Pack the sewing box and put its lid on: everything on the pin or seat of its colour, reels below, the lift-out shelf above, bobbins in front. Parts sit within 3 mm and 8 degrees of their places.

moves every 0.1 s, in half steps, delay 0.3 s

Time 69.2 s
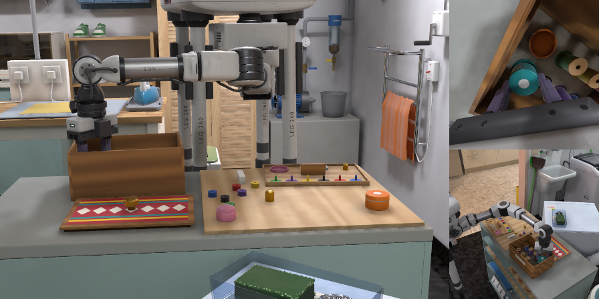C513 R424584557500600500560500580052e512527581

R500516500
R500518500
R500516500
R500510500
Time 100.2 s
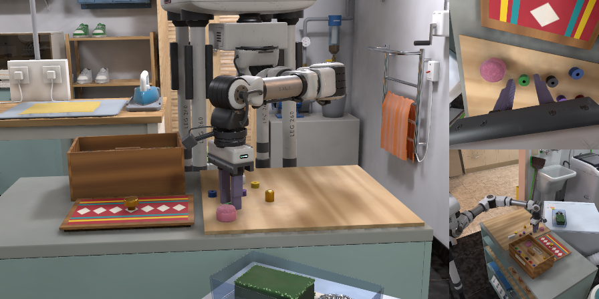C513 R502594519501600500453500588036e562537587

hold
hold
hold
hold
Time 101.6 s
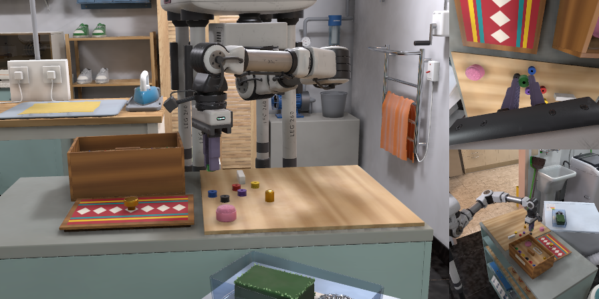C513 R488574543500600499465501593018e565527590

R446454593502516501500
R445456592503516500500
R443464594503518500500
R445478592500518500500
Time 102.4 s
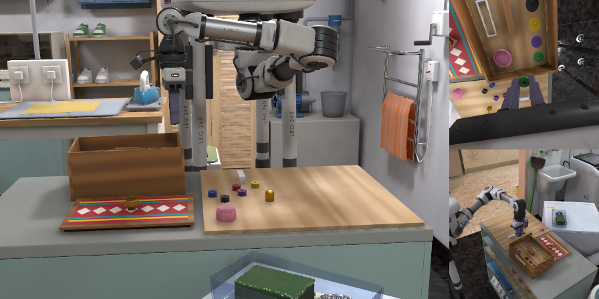C513 R466560580501600499486501599018e555516588

R500538500
R500514500
hold
hold
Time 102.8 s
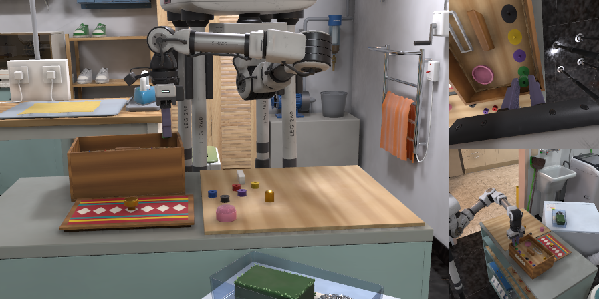C513 R463572584500600500486500599018e553521586

R501502498
R500506497
R500512497
R500516500
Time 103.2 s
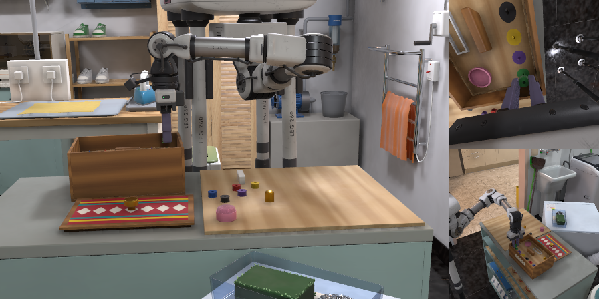C513 R463573584500600500486500599018e553521586

R500518500
R500518500
R500516500
R500514500
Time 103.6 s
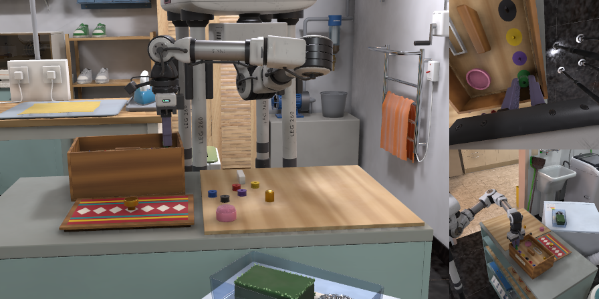C513 R463577584500600500486500599018e554522586

R500510500
R500506500500500500510
R500502500500500500507
hold
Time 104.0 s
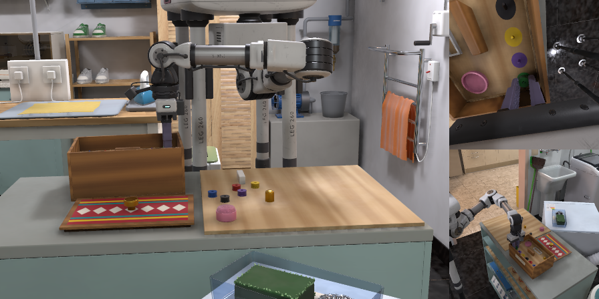C513 R463579584500600500486500599018e554524586

hold
hold
hold
hold
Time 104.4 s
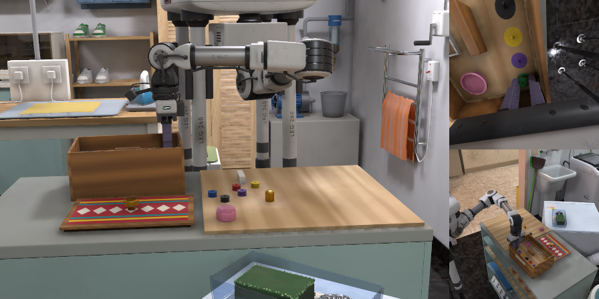C513 R463579584500600500486500599025e554524586

hold
R500466500
R503432497
R517416483e511472512
R536424467500504500511
R552454452500516500500
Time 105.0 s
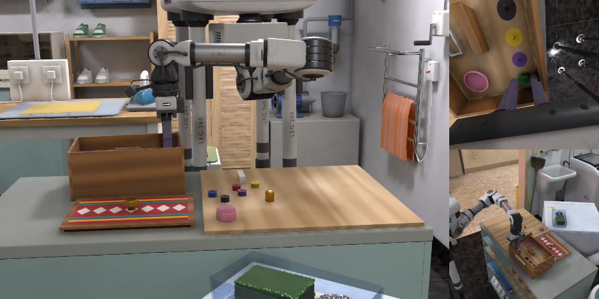C513 R464570584500600500486500599025e554521587

R561486444500528500500
R569514435500534500500
R574526429500536500500e551522520
R578534425500536500500e553510527
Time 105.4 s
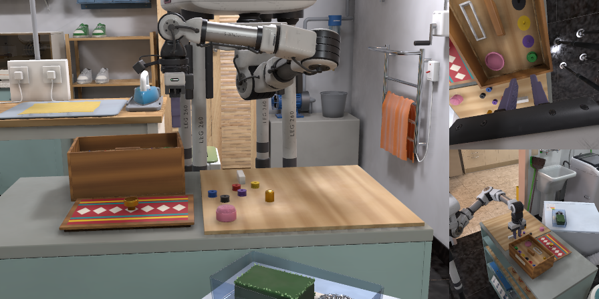C513 R475562574500600500499500600036e561520590

R578538425500534500500e547514525
R578540427500534500500e542532518
R575542428500536500500
R570544434500534500500
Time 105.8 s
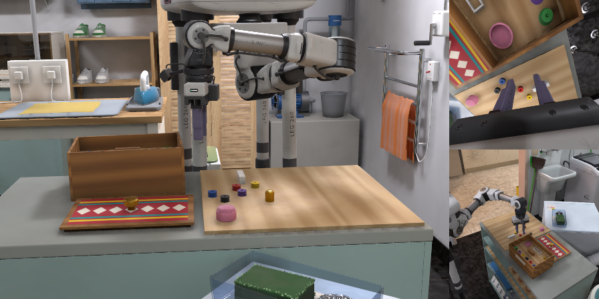C513 R491570558500600500524500597036e572524594

R562544440497526500500
R546546455497516500500
R530546471
R515532486
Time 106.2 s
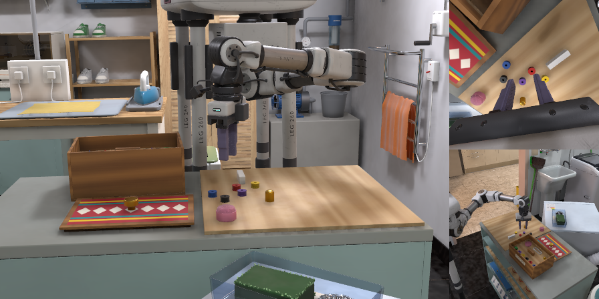C513 R504578546500600500543500590036e578532597

R507512495
hold
hold
R500510500
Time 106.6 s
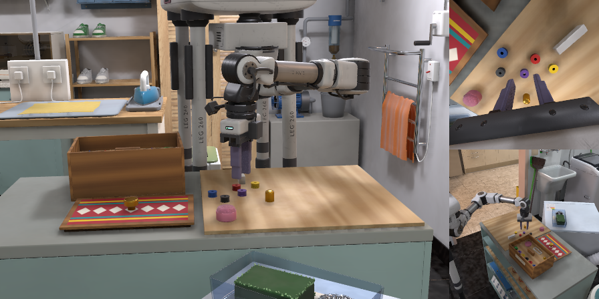C513 R508584542500600500546500589036e580536597

R501522498
R501532498
R500536500
R500532500
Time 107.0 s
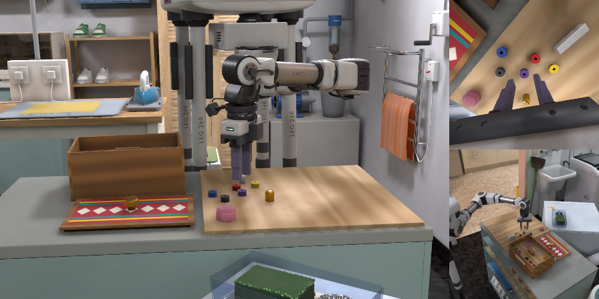C513 R508586542500600500546500589036e580537598

R500524500
R500516500
R500510500500500500464
R500506500
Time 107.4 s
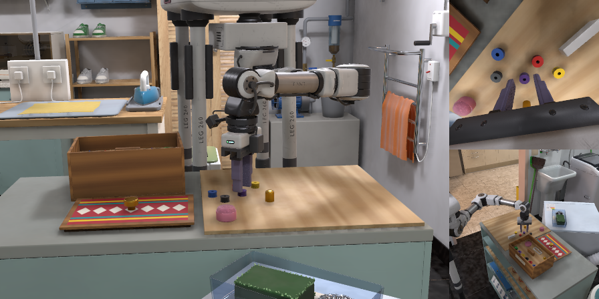C513 R509593542500600500546500589036e580540598

hold
R500502500
hold
hold
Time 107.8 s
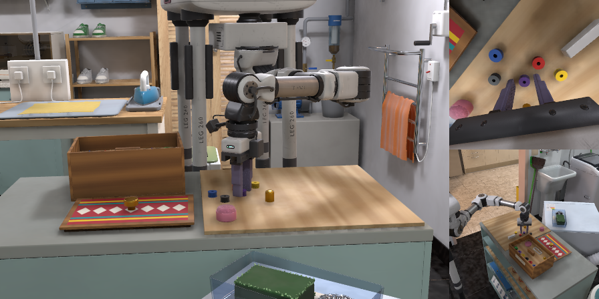C513 R509594542500600500546500589023e580541598

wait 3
R493470505
R484440513500498500500
R462426528500494500500
R444430544501486498500
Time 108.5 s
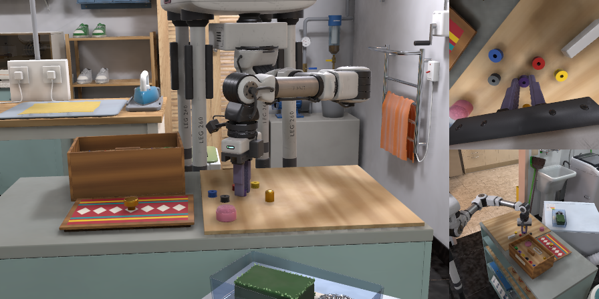C513 R509594542500600500546500589019e580540597

R430438554501478498500
R425442557500470500500
R421448558502470501500
R419450560502470501500
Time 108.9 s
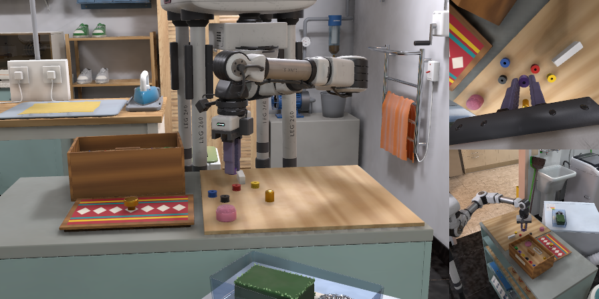C513 R500579549500600500539500592019e575531595

R419452560501472498500
R419452560501472498500
R418456562500472500500
R418460562502470501500
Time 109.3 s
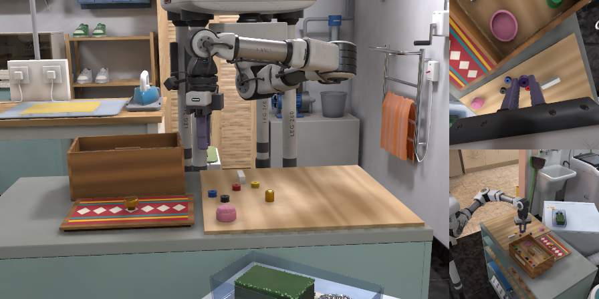C513 R483568561500600500518500598019e566522591

R421470561502468501500e437468488
R425484557500470500500e438476489
R437522546500480500500
R452558535
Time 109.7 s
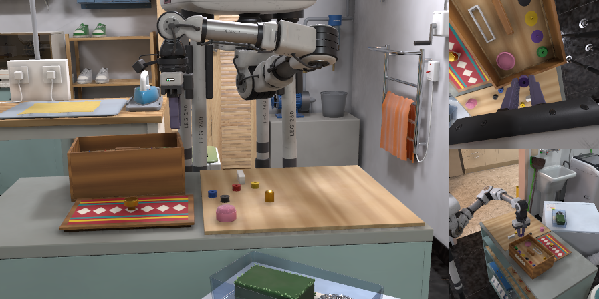C513 R464559575500600500494500600019e552514589

R474572518
R492562506
R500538503
hold
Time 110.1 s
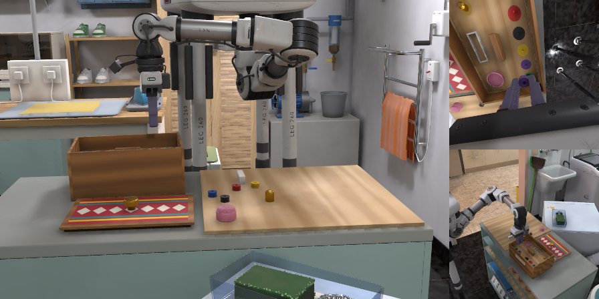C513 R453568583501600500486500599019e544515586

hold
hold
R500504497499500502500
R500508497
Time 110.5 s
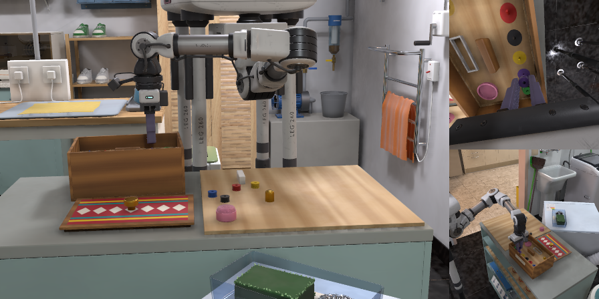C513 R453573583500600500486500599019e544517585

R501514498497500500500
R500516500
R500518500
R500518500
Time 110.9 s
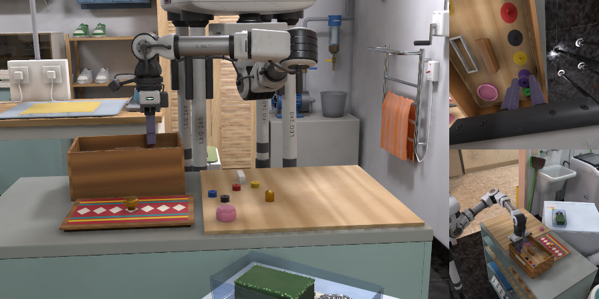C513 R453574583500600499486501599019e544518585

R500516500
R500514500
R500510500
R500506500500500500510
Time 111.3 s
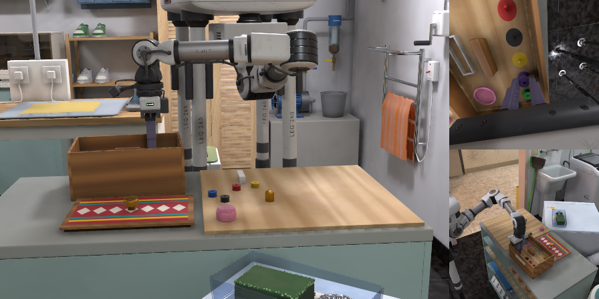C513 R453578583500600499486501599019e544519584

R500502500500500500506
hold
hold
hold
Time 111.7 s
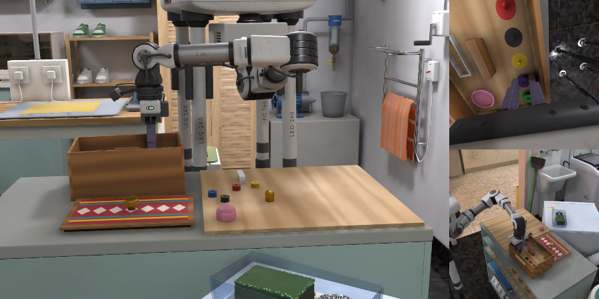C513 R453579583500600499486501599019e544520584

hold
hold
hold
hold
hold
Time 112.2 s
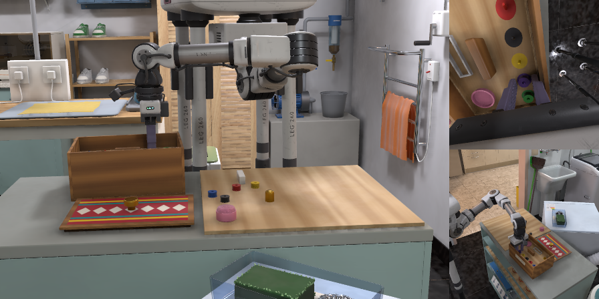C513 R453579583500600499486501599025e544520584

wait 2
R500468500
R504434498
R528420489
R554432477500500500511
